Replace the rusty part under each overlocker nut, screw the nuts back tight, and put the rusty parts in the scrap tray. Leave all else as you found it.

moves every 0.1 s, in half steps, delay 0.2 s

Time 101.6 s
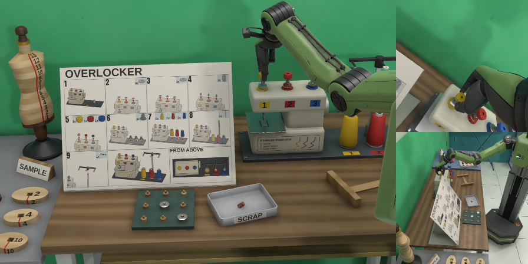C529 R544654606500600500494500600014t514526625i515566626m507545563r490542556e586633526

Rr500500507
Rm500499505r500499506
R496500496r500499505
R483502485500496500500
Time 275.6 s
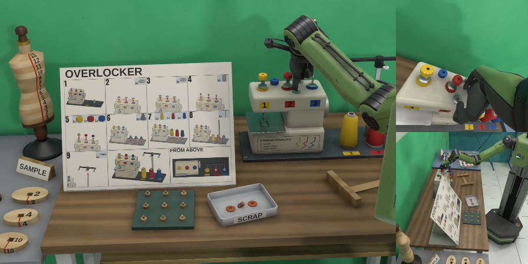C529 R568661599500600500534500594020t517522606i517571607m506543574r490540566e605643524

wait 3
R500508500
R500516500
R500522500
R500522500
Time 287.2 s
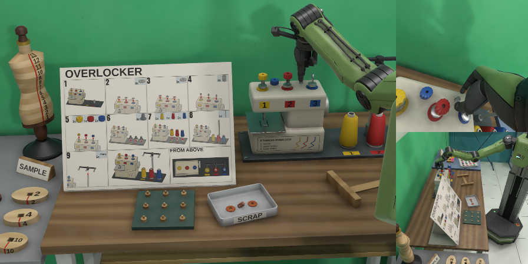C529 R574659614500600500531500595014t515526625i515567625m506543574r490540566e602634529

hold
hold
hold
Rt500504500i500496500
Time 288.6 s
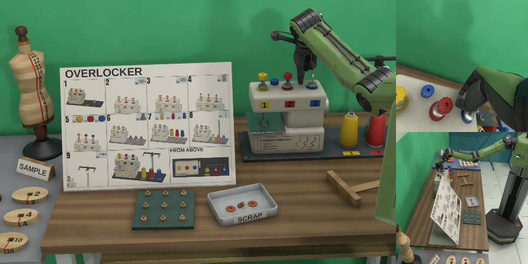C529 R573662614500600500531500595002t515534624i516559625m506543574r490540566e602634529

Rt500508497i501492497m500500497r500500497
Rt501508497
Rm500500497r500500497
Rt501507498m500500497r500500497
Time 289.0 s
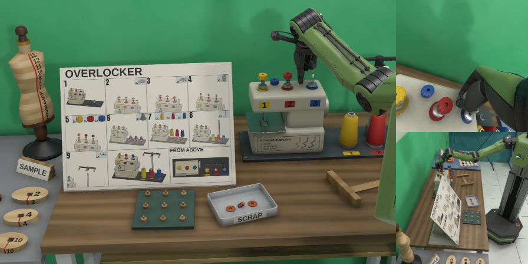C529 R573662614500600500531500595001t515535624i516557625m506543573r490540565e602634529

Rm500500497
Rm500500497r500500497
R500496498
R500486498m500500497r500501497
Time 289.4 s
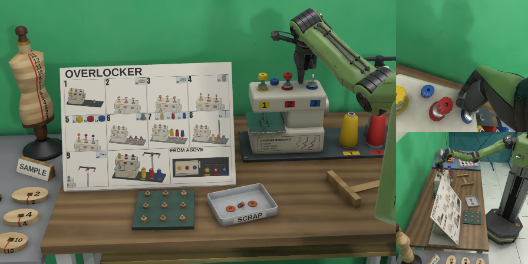C529 R573662614500600500531500595000t515535623i516557625m506544569r490540561e602634529

R502472496500502500500
R506458492500504500500
R513452485500508500500m500500497r500501498
R521450475500514500500
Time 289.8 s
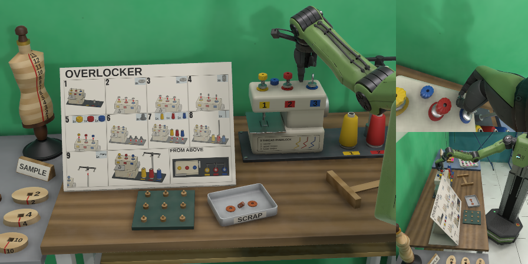C529 R574659614500600500531500595000t515535624i516557625m507544566r490541558e602634529

R526462471500518500500
R526476471500518500500m500501499r500501499
R519492477500514500500
R511502487500508500500
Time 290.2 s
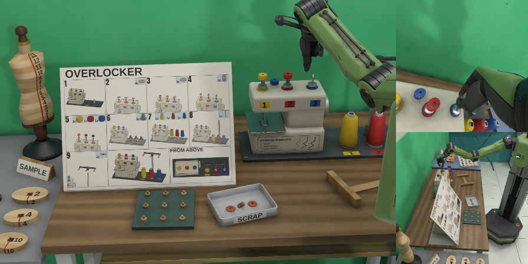C529 R577650610500600500539500592001t515535624i516557625m507544564r490542556e605633530

R504504494498504500500
hold
R500500500
hold
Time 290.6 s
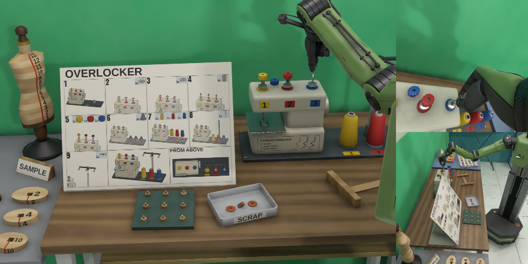C529 R580649607500600500546500589001t515535624i516557625m507545563r490543556e607634530

hold
R500506500
R498514500
R498520500500502500500
R500520498
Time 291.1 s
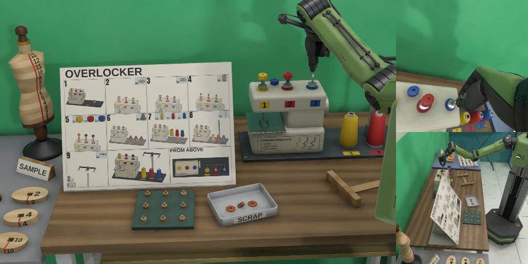C529 R580649607500600500546500589001t515535624i516557625m507545563r490543556e607634530

R500520498
R500522500
R500522500500502500500
R500520500
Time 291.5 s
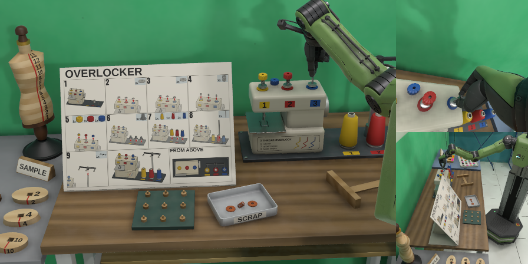C529 R580654607500600500547500588001t515535624i516557625m507545563r490543556e607636529

R500514500
R500510500
hold
hold
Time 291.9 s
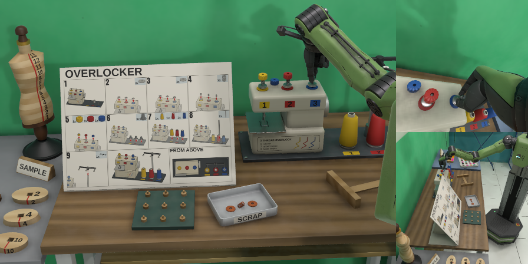C529 R580658607500600500548500588001t515535624i516557625m507545563r490543556e608637528

hold
Rt501504499i501496499
R500500498t500501500i500499500
Rt500498500i500501500
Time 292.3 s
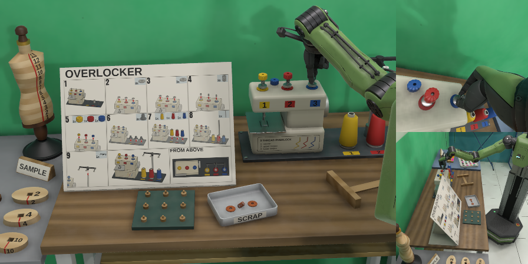C529 R580658607500600500548500588001t515535624i516557625m507545563r490543556e608637528

Rt500497500i500503500
Rt500496500i499504500
Rt500492500i499510500m500500502r500499502
Rt500490500i499512500m500500504r500499505
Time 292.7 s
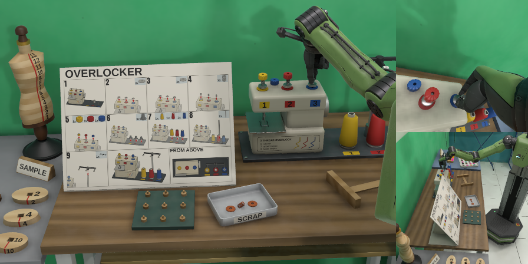C529 R580658607500600500548500588004t515533624i516558625m507545563r490543556e608637528

R500500500m500499504r500499505
Rm500499507r500499505
Rt500498501i500502500m500499507r500499505
Rr500499505
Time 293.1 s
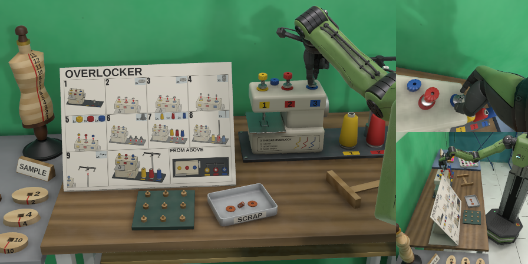C529 R580659607500600500548500588019t515524624i515570625m507545566r490542560e608637528

hold
Rm499500502
hold
hold
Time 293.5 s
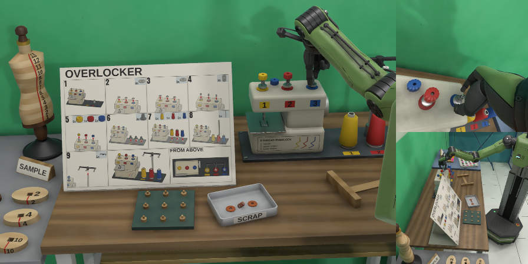C529 R580659607500600500548500588021t515521625i515572625m506543574r490541566e608637528

hold
R498494500
R500482500
R496466500500496500500
R488456501500490500500
R472454506500480500500
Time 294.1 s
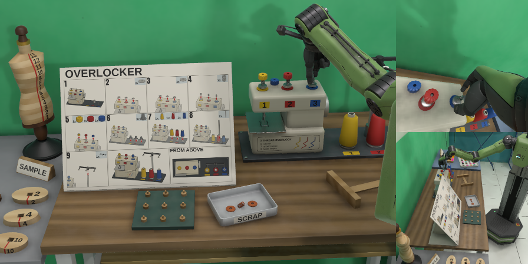C529 R580656607500600500547500588021t515522625i515572625m506543574r490541566e608637528

R449460511500470500500
R433468516500464500500
R423480520500460500500
R421498522500462500500
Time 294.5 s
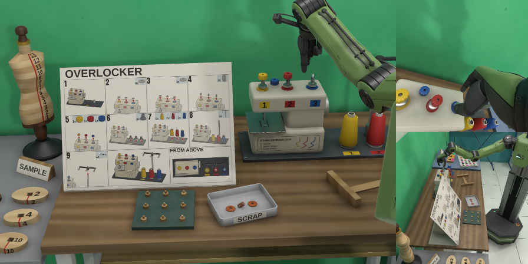C529 R573648608500600500533500595021t515522625i515572625m506543574r490541566e603633530

R421520520502466500500
R437538516502474500500
R459550510502486500500
R480544505
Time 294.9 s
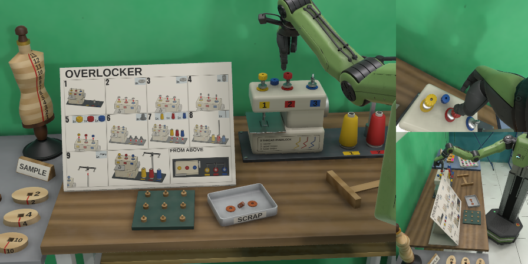C529 R557649612500600500507500600021t515522625i515572625m506543574r490541566e593628530

R492530502
R498512502500500500500
R500504500
hold
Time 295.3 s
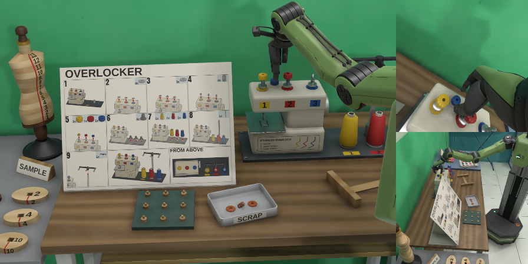C529 R554656614500600500503500600021t515522625i515572625m506543574r490541566e590630528

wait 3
R500508500
R500516500
R500524498500502500500
R500522500
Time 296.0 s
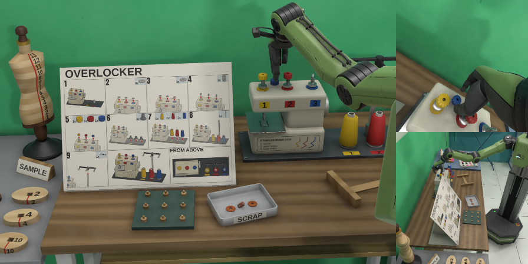C529 R554657614500600500503500600021t515522625i515572625m506543574r490541566e590630528

R500518500
R500510500
hold
hold
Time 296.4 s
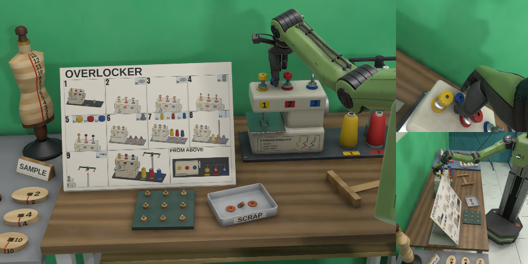C529 R554661614500600500504500600021t515522625i515572625m506543574r490541566e590632528

hold
Rt500506500i500495500
hold
Rt500506500i500495500
Rt500506500i500495500
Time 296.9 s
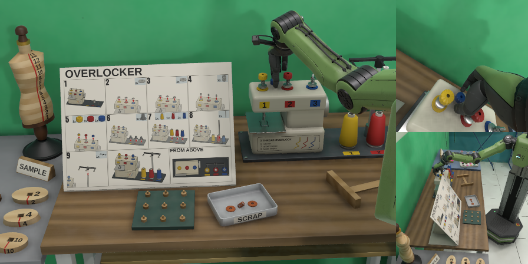C529 R554662614500600500504500600018t515524625i515571625m506543574r490541566e590632528

Rt500505500i500495500
Rt500505500i500495500
Rt500503499i500497499
Rt501507498i501493498m500500498r500500499
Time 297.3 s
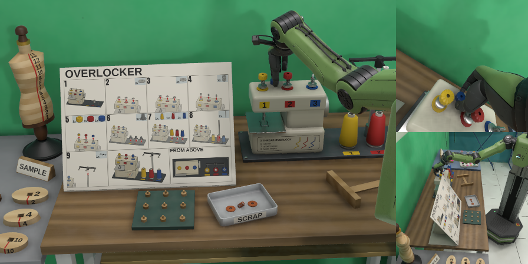C529 R554662614500600500504500600010t515529625i515566626m506543574r490541566e590632528

Rt501512496i501489496m500500497r500500497
hold
Rt501513496i501488497m500500497r500500497
Rm500500497r500500497
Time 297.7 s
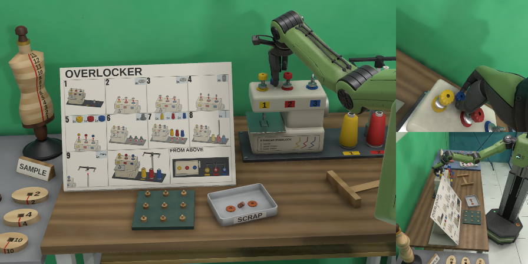C529 R554662614500600500504500600009t515531625i515565625m506544572r490541564e590632528

Rm500500497
Rt501511497m500500497r500500497
hold
R498494500m500500497r500501497
R498484500
